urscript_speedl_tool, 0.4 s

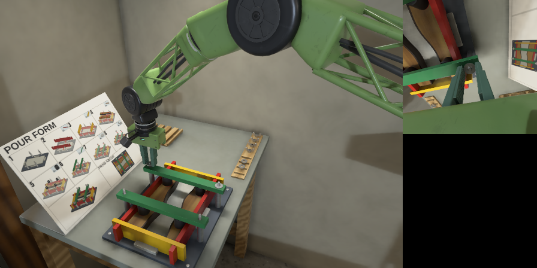R -173 557 739, 0 100 0, -91 0 41, 22. Base. Camera 663, 0 51 86, 100 0 0

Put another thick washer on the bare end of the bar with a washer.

speedl(in_tool([0.000, 0.000, 0.022, 0.00, 0.00, 0.00]), a=5)
rq_move(255)
set_base([0.000, 0.000, 0.000])
